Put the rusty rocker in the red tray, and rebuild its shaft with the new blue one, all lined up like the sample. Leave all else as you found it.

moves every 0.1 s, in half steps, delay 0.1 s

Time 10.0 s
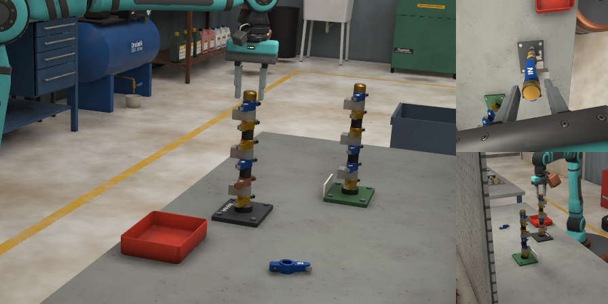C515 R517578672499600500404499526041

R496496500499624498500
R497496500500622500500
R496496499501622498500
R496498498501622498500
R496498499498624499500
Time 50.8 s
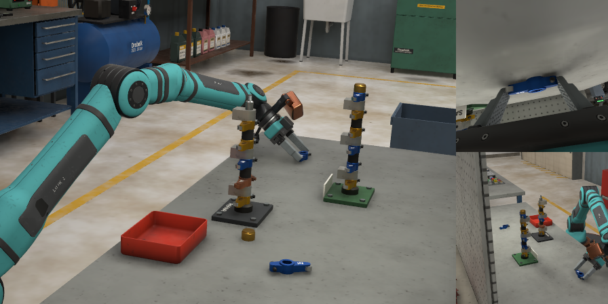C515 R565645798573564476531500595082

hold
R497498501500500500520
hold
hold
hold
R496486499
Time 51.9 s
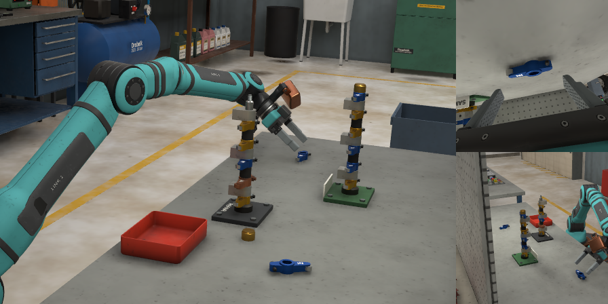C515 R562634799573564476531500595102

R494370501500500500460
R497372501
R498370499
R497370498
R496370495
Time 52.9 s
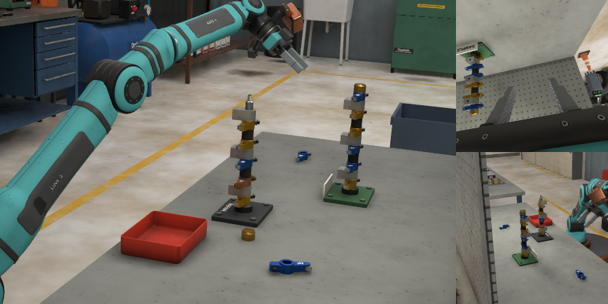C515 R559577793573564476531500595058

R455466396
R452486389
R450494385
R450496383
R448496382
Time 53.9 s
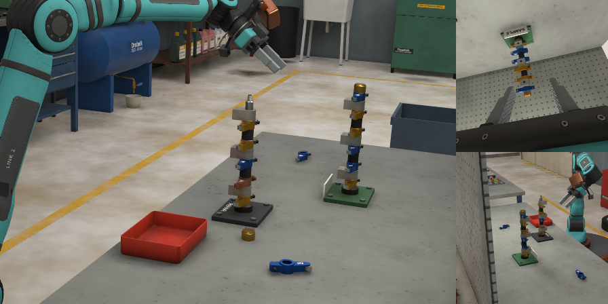C515 R538571740573564476531500595058

R449498381
R449496384
R450496382
R450496382
R450496383
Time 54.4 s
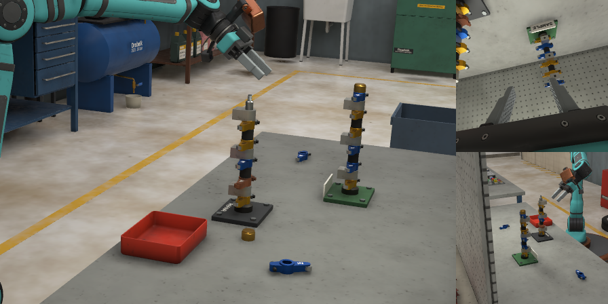C515 R526571712573564476531500595058

R450498383
R450498383
R449496381
R453504389
R467532411
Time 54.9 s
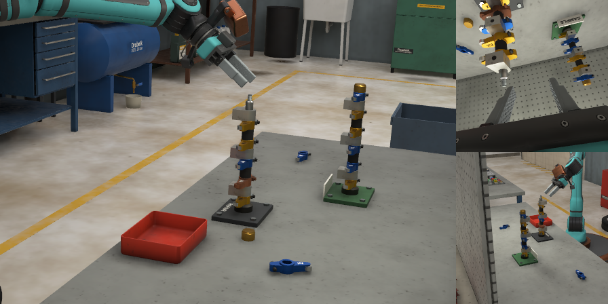C515 R515571684573564476531500595058

R489560436
R520570460
R541562473
R544546482
R532528488
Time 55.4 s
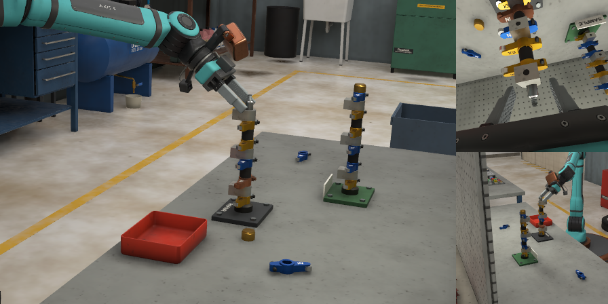C515 R518585672573564476531500595058

R515512493
hold
hold
hold
R497496501500500500460
R497496501500500500460
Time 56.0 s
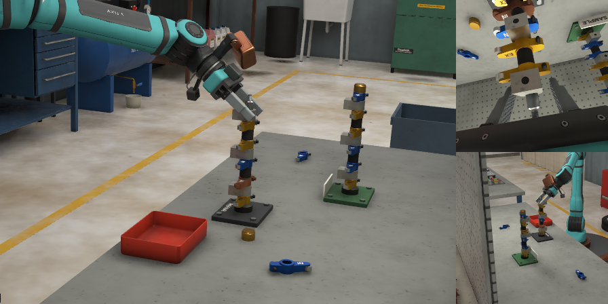C515 R521588670573564476531500595058

R497496501500500500460
R497498501500500500490
R497492501500500500490
R497474501501500498490
R497446501
R497414501
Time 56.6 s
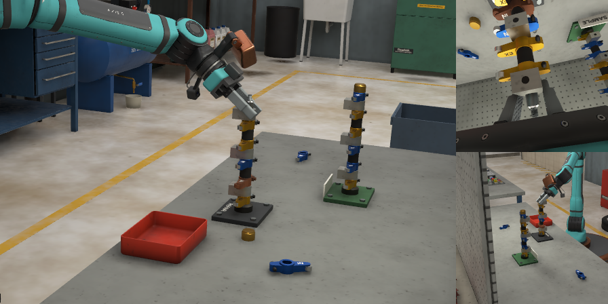C515 R521586670573564476532500595032

R504404512500500500500
R518432544
R536476578
R547518598
R550540604
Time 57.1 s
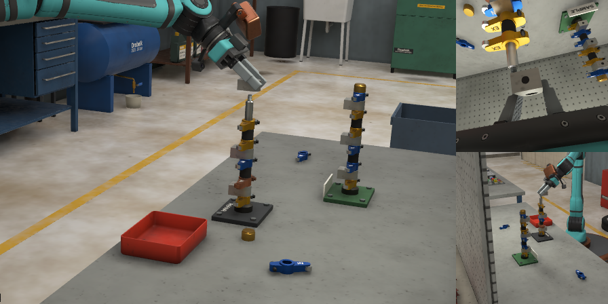C515 R524571678572565476532500595032

R548552603
R545556601
R545560598
R544564595
R545570594
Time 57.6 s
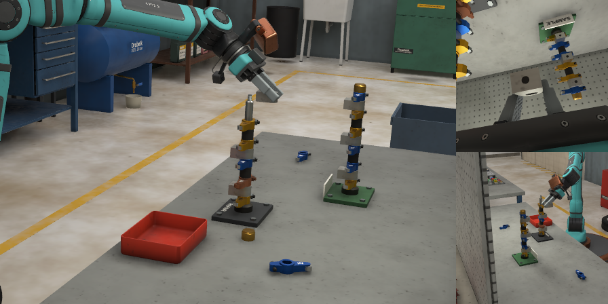C515 R536584702573564475532500595032

R544572592
R542574591
R542572591
R541572593
R544572592
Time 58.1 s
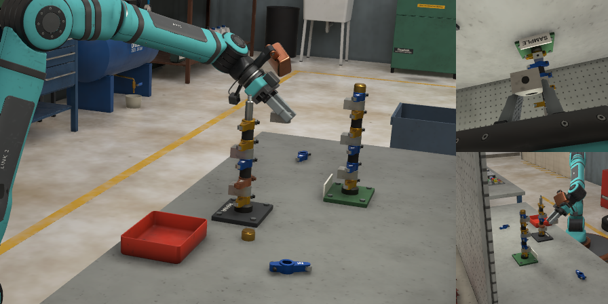C515 R547601724573564475532500595032

R544574592
R544574592
R542572591
R542572591
R540574590
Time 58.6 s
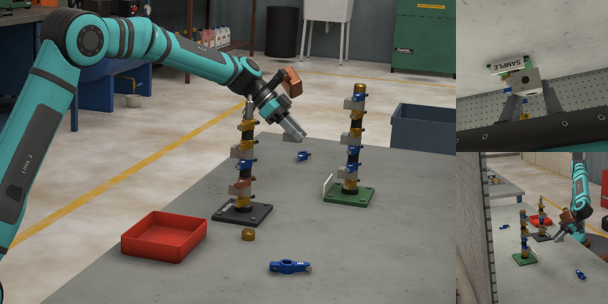C515 R558619746572564475532500595032

R538578583
R528584562
R517582538
R508566517
R501542506
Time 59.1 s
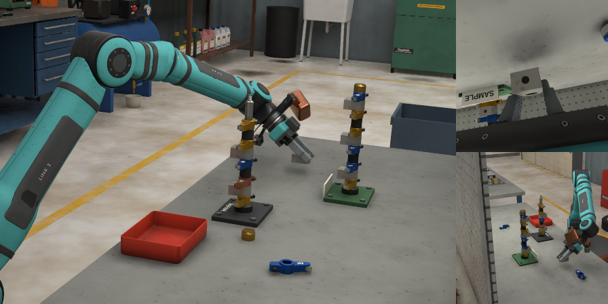C515 R566639763573564475532500595032

R498518499
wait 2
R497498501
hold
R497500501500500500523
hold
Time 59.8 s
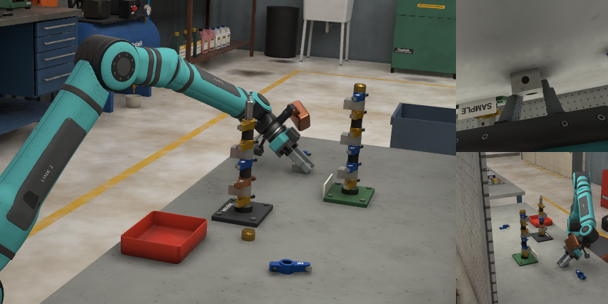C515 R567645763573564476532500595032

hold
hold
R496488499
R492472502
R479450502
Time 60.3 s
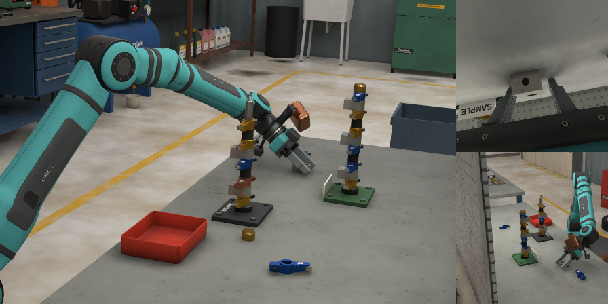C515 R567645764573564476532500595055

R460426502
R440408495500500500540
R423402486500500500540
R412406476500500500540
R409412469500500500525
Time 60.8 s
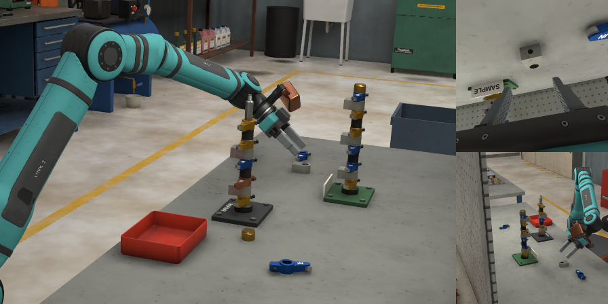C515 R557629763573564476531500595080

R411416460
R415422443
R422428426
R431436410
R442446398
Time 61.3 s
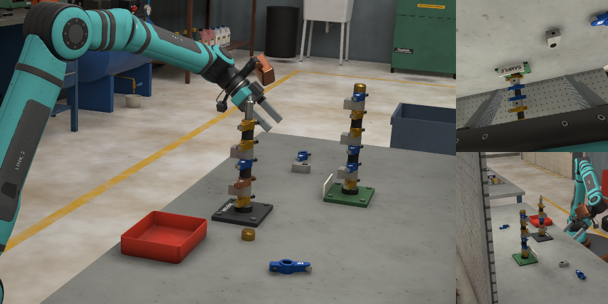C515 R537610752573564476531500595105

R452454391
R456460384
R459462384
R457462383
R457462383
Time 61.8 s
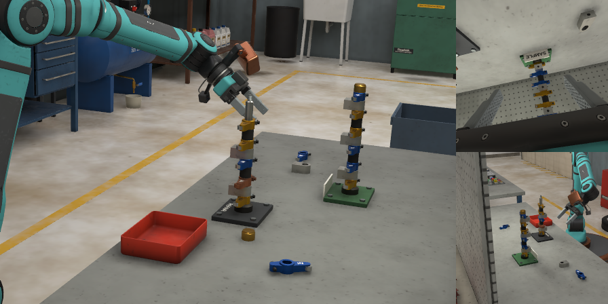C515 R526600726573564476531500595105

R457462383
R459462384
R459462384
R459462384
R459462384
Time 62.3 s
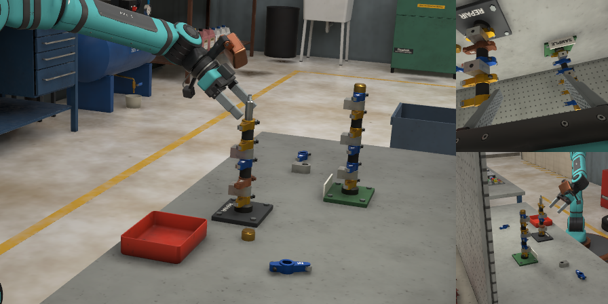C515 R516592699573564476531500595105

R462466386
R475478395
R507506420
R535528446
R543536469
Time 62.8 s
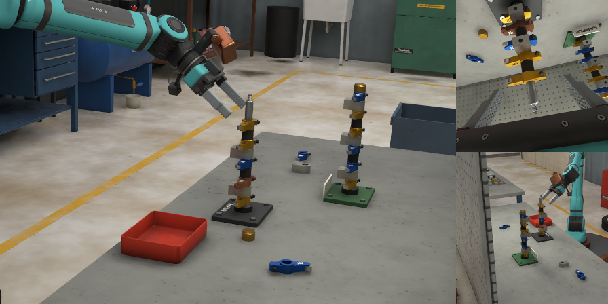C515 R511586674573564476531500595105

R531528483
R515514493
hold
hold
R497496501500500500460
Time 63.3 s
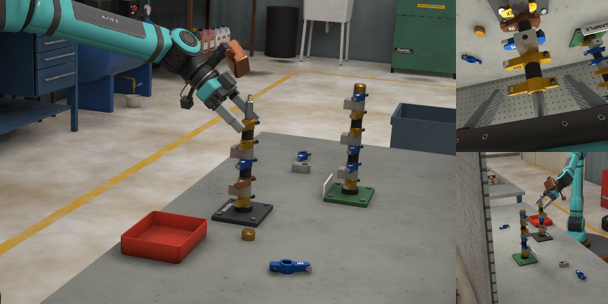C515 R518593670573564476531500595105

R497496501500500500460
R497496501500500500460
R497496501501500498490
R497496501501500498490
R497484501500500500490
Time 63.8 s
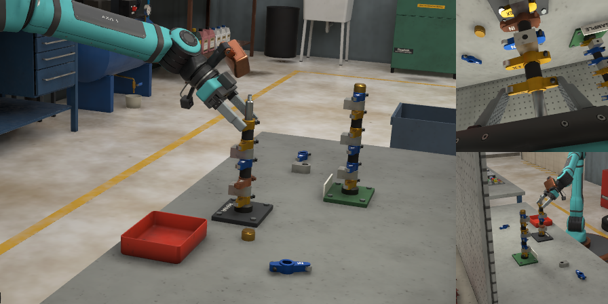C515 R518593670573564476531500595082

R497466501
R497434501
R497408501501500498500
R497386501
R498380503
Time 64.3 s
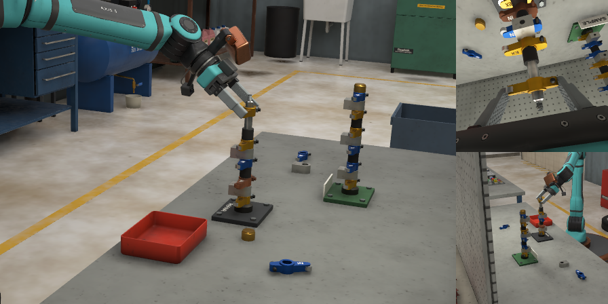C515 R517583670572565476532500595082

R500414529
R506472562
R509526589
R510554599
R509564601
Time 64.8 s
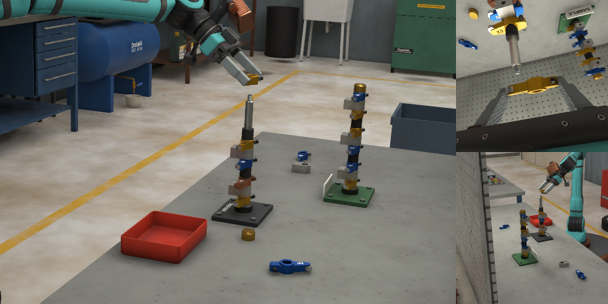C515 R519569679573564476532500595082

R507568599
R507568599
R507568599
R510568599
R511568597
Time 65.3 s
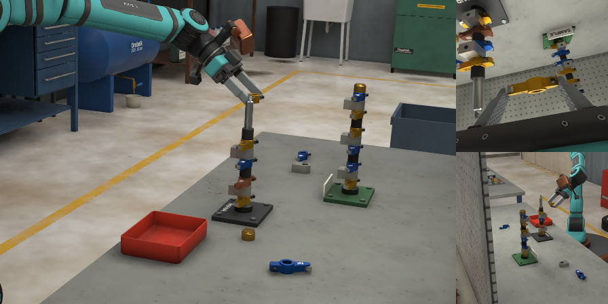C515 R521585703573564476532500595082

R514566597
R516564598
R520564598
R522564600
R527564598
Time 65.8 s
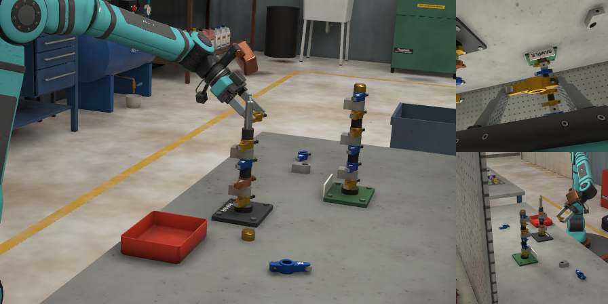C515 R525602726573564476532500595082

R528562597
R530562598
R531560596
R533562597
R533562597
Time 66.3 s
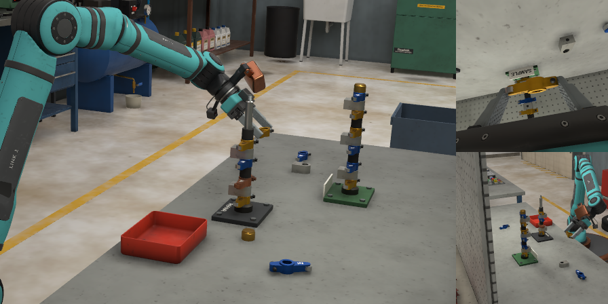C515 R533617749572564475532500595082

R532564595
R530566591
R524572575
R516578552
R506570526
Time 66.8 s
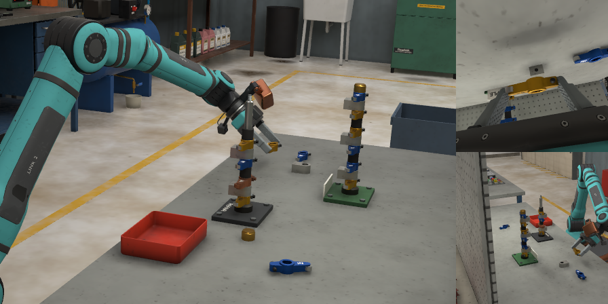C515 R540634771572564475532500595082

R500550510
R499528502
hold
hold
R498498499500500500520
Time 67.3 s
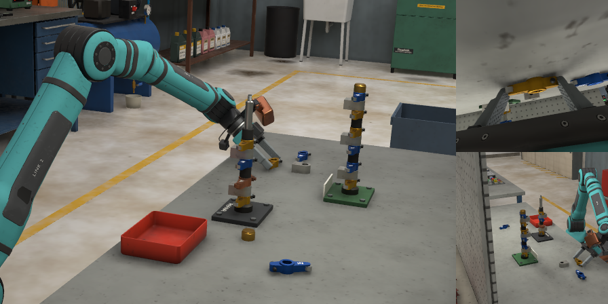C515 R542645775573564476532500595082

hold
hold
hold
hold
R493484500
R486466503
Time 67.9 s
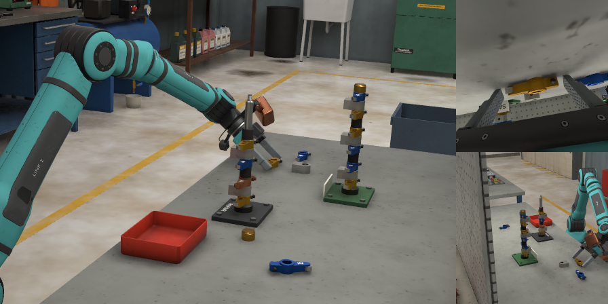C515 R542645775573564476532500595102

R476440489
R467424467500500500460
R462422435500500500460
R462432411500500500460
R465442396500500500477
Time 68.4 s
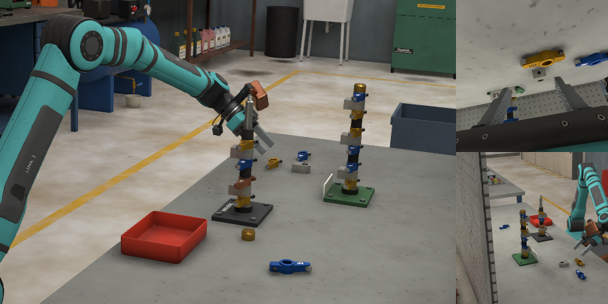C515 R536631767573564476532500595064

R466448391
R465448388
R464448387
R464448387
R465448390
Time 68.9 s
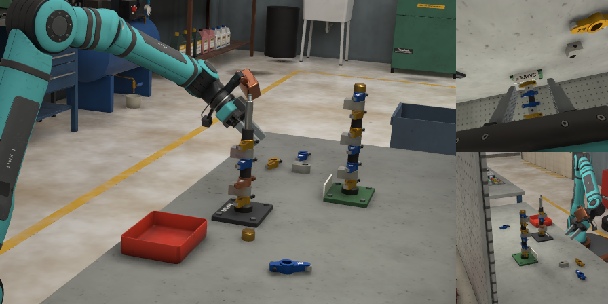C515 R528619741573564476531500595052

R465448390
R466448388
R464448387
R464448387
R465448390
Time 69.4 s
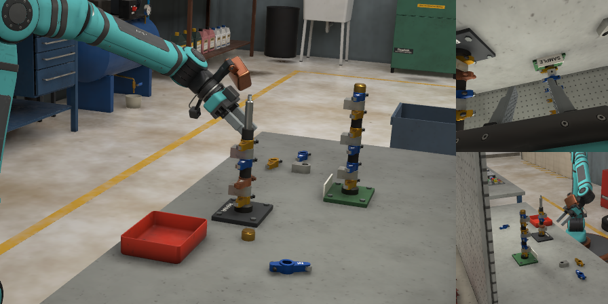C515 R520608715573564476531499595052

R465448390
R465448390
R466448388
R469452391
R475458392
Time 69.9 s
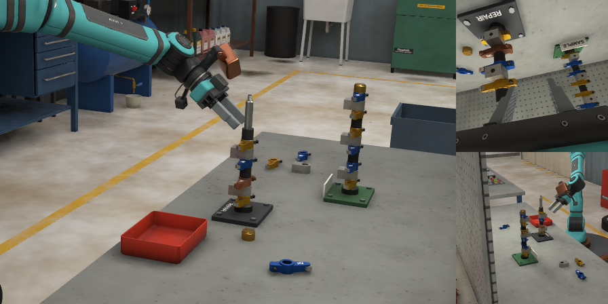C515 R513596689573564476531499595052

R497482410
R526514435
R542534464
R540534481
R521518490
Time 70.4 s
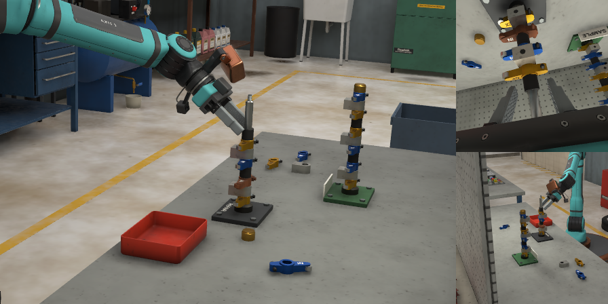C515 R516597672573564476531500595052

R506506495
R499498497
hold
hold
R497498501500500500460
R497498501500500500460
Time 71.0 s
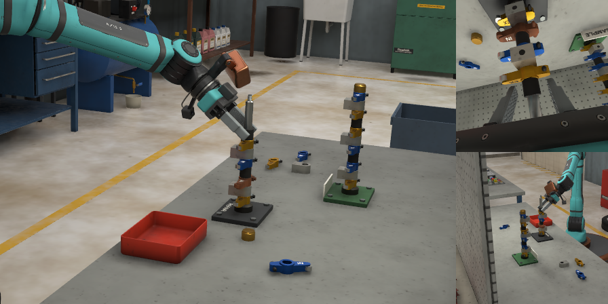C515 R518599671573564476532500595052

R497498501500500500460
R498496499500500500469
hold
R497484501
R497464501
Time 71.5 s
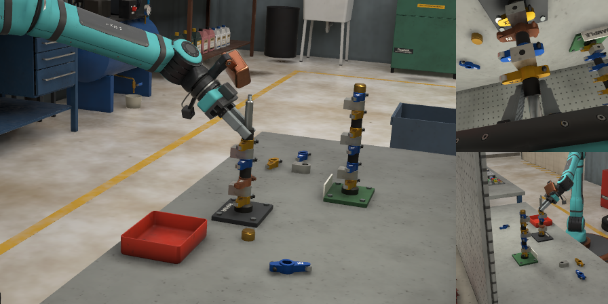C515 R518599671572565476532500595026

R497434501
R497408501
R497386501
R497378501
R502398518
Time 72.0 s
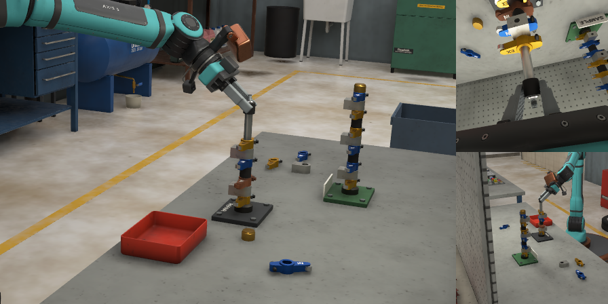C515 R518581671572565476532500595026

R507434543
R513486572
R517528589
R519560593
R519572593
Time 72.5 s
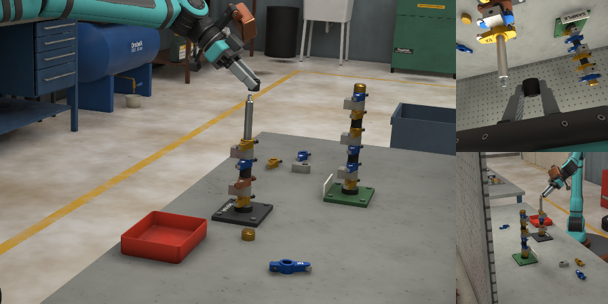C515 R521574685572565476532500595026

R516576591
R515578588
R515582585
R516584583
R516584583
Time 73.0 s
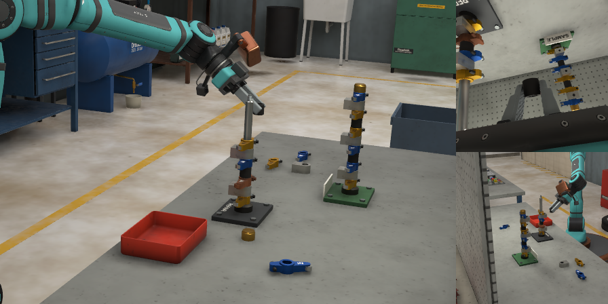C515 R526593706573564476532500595026

R516584583
R516584583
R516584583
R516582583
R516582583
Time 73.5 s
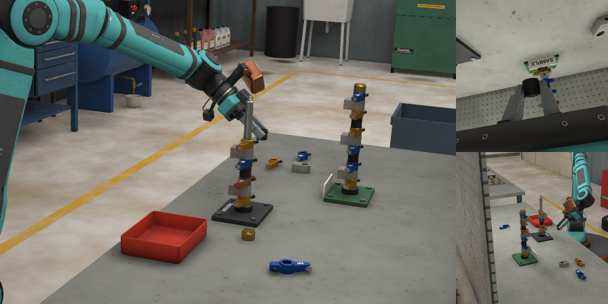C515 R530614726573564476532500595026

R515586581
R515588578
R512588561
R505588542
R503574521
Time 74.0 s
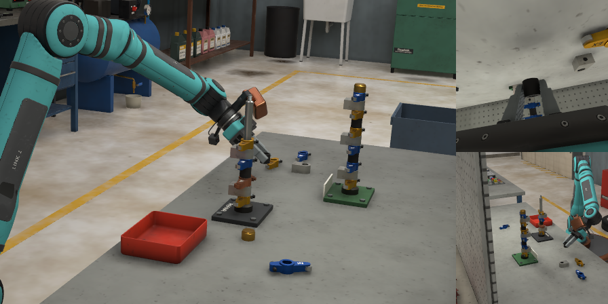C515 R534635743572564476532500595026

R500554507
R499528502
hold
hold
hold
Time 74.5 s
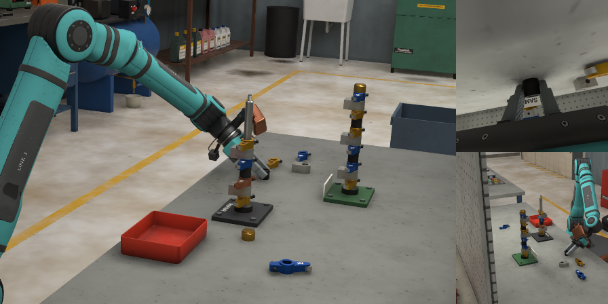C515 R534645745573564476532500595026

R498498499500500500523
hold
hold
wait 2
R493484500
R486464503
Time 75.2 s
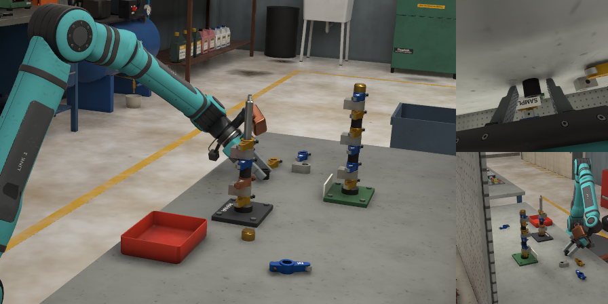C515 R535645745573565476532500595049

R478434497
R474408489500500500540
R472392471500500500540
R472390452500500500540
R473398430498500499526
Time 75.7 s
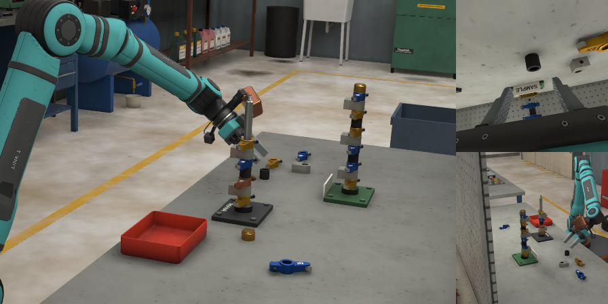C515 R530630743573565476531500595079

R471410415
R467428400
R464446390
R462456386
R460460385500502500500
